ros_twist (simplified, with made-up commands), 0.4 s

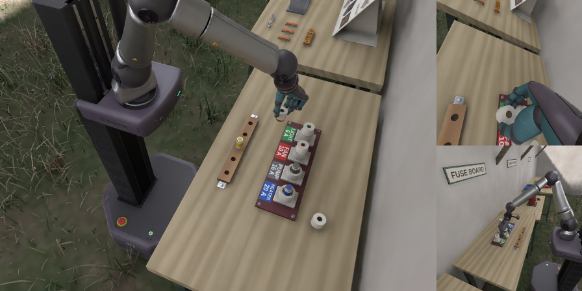R 510 120 106, -10 -18 -98, 47 86 -21, 30, tips 15 24 124, 23 69 125, 6 69 125, -10 41 57, -21 41 52. Base. Camera 583 -614 848, -22 57 -79, 93 37 0

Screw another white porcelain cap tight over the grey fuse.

twist: {linear: {x: 0.069, y: -0.121, z: 0.032}, angular: {x: 0.03, y: 0.00, z: 1.74}}
gripper: {position: 0.015}
thumb: {thumb_x: 0.002, thumb_y: 0.001, thumb_z: -0.002}
index: {index_x: 0.000, index_y: -0.002, index_z: 0.000}
middle: {middle_x: 0.000, middle_y: -0.003, middle_z: 0.000}
ring: {ring_x: 0.000, ring_y: 0.002, ring_z: -0.002}
little: {little_x: 0.000, little_y: 0.000, little_z: 0.000}
cmd_vel: {linear: {x: 0.000, y: 0.000}, angular: {z: 0.000}}
